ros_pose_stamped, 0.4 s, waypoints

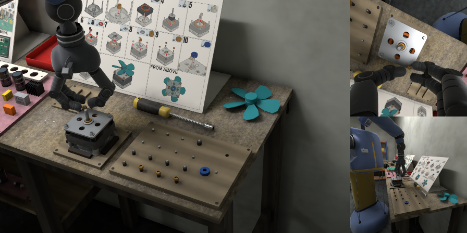R 603 64 62, 0 -1 -100, -98 22 0, 9, tips 0 -17 159, 15 16 160, -15 15 160. Camera 787 -918 766, 2 79 -62, 99 -9 -7
pose: {position: {x: 0.6033, y: 0.0638, z: 0.0623}, orientation: {x: 0.626, y: -0.780, z: 0.002, w: 0.004}}
gripper: {position: 0.0095}
thumb: {thumb_x: 0.0000, thumb_y: -0.0168, thumb_z: 0.1588}
index: {index_x: 0.0152, index_y: 0.0159, index_z: 0.1602}
middle: {middle_x: -0.0152, middle_y: 0.0145, middle_z: 0.1601}

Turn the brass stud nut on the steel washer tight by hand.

pose: {position: {x: 0.5967, y: 0.0620, z: 0.0619}, orientation: {x: 0.882, y: -0.471, z: -0.002, w: 0.002}}
thumb: {thumb_x: 0.0000, thumb_y: -0.0175, thumb_z: 0.1589}
index: {index_x: 0.0152, index_y: 0.0149, index_z: 0.1602}
middle: {middle_x: -0.0152, middle_y: 0.0150, middle_z: 0.1596}
